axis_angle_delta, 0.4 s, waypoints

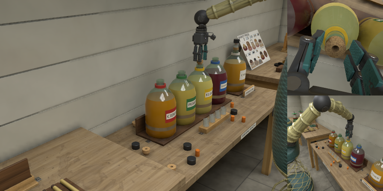R 722 -434 350, 0 0 -100, 10 99 1, 48. Base. Camera 6 1119 770, 55 -75 -36, -81 -58 -3

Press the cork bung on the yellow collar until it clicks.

position: 0.0 0.0 0.5; gripper: 1.6
base: 0.0 0.0 0.0
